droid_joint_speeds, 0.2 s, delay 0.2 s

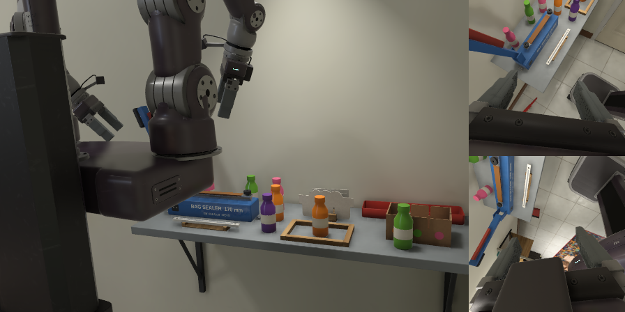R joints 2 -2 6 128 31 50 32, 336 -113 402, 7 40 -92, -81 -51 -28, 94. L joints 46 20 4 129 58 49 20, 363 296 329, 41 -49 -76, -87 -45 -18, 94. Torso joints 824. Base. Camera -536 -610 472, 86 47 -20, 47 -88 -6

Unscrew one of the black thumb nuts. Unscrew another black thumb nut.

[0.02, -0.05, 0.00, 0.04, 0.01, 0.01, -0.03, 0.00, 0.02, -0.04, 0.01, 0.04, 0.00, 0.00, -0.03, 0.00, 0.000, 0.171, 0.073, 0.15]
